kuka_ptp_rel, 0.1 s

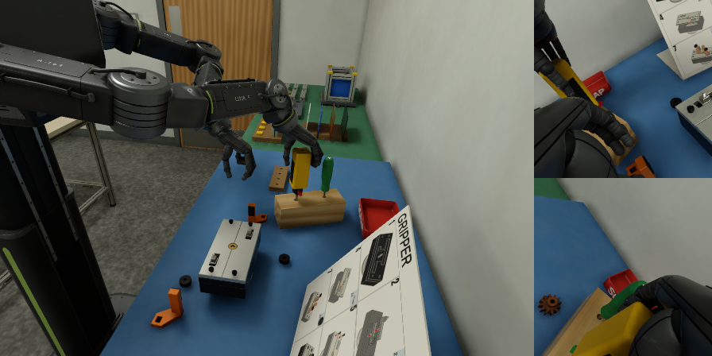R joints 75 -9 -88 48 51 -56 45, 623 139 190, -3 -1 -100, 93 36 -3, 55, tips 12 6 105, 18 73 105, 3 74 105, -10 75 102, -23 77 91. L joints 63 47 -92 122 26 -64 93, 465 88 158, 0 -26 -97, -100 0 0, 28, tips 13 -19 105, 20 -59 105, 5 -59 106, -8 -34 56, -18 -33 50. Torso joints 877. Base. Camera 646 -591 570, -13 85 -51, 99 16 3

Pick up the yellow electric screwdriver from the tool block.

R: PTP_REL {A1 -0.21, A2 0.01, A3 -0.03, A4 -0.05, A5 -0.18, A6 0.16, A7 0.05}
R: GRIP(34.3)
R: SET_thumb({thumb_x 0.0, thumb_y 3.6, thumb_z 0.0})
R: SET_index({index_x 0.0, index_y -3.9, index_z 0.0})
R: SET_middle({middle_x 0.1, middle_y -3.6, middle_z 0.0})
R: SET_ring({ring_x 0.0, ring_y -3.8, ring_z 0.0})
R: SET_little({little_x 0.0, little_y -4.1, little_z -0.2})
L: GRIP(28.0)
